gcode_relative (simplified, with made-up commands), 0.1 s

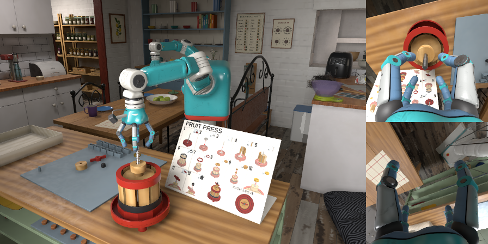R 393 -281 320, 0 0 -100, 0 100 0, 126, tips 0 -73 123, 72 0 123, 0 72 123, -72 0 123. L 192 803 276, 0 2 -100, 97 24 1, 61, tips 0 37 123, 38 0 123, 0 -37 123, -38 0 123. Base. Camera -94 1620 632, 15 -94 -31, -99 -15 0

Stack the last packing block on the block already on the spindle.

T2 G91 G1 X14.5 Y-11.1 Z-2.4 A0.0 B0.0 C0.0 S61.8
